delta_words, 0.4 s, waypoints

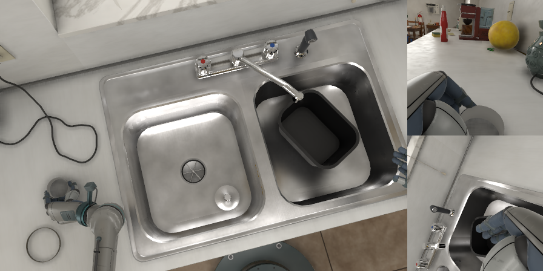R 445 880 123, -90 18 40, 42 64 64, 93, tips 15 -10 122, 21 103 119, 4 105 123, -13 105 119, -28 101 98. L -416 1112 84, -39 70 60, 90 17 40, 29, tips 16 -11 122, 15 -77 123, 6 -33 77, -8 -30 70, -17 -31 62. Camera 1133, 0 98 21, 100 0 0

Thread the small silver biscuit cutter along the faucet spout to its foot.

R left 1 away 1 tipaway 0 L right 4 up 29 away 3 tipnear 1 tipleft 2 close 16t498492498i501511499m500501495r500501495l501500496
